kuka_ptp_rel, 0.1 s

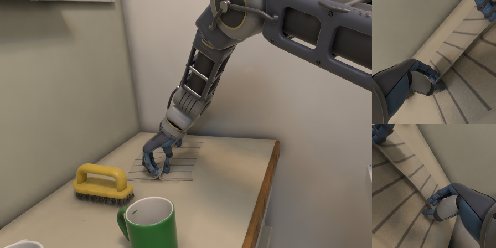R joints 23 61 -11 75 71 34 -98, 810 -382 13, 0 0 -100, 97 24 0, 15, tips 12 21 104, 18 46 105, 4 52 105, -10 39 103. L joints -31 62 12 74 -70 40 103, 770 -215 14, 0 0 -100, -97 -23 0, 13, tips 12 -23 105, 18 -49 106, 4 -49 105, -11 -39 103. Torso joints 571. Camera 403 418 374, 38 -87 -32, -92 -37 -9

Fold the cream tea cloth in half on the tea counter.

R: GRIP(11.7)
R: SET_index({index_x 0.0, index_y -1.4, index_z -0.4})
L: GRIP(0.0)
L: SET_thumb({thumb_x 0.0, thumb_y 1.3, thumb_z -0.2})
L: SET_index({index_x 0.0, index_y 1.5, index_z -0.3})
L: SET_middle({middle_x 0.0, middle_y 1.7, middle_z -0.3})
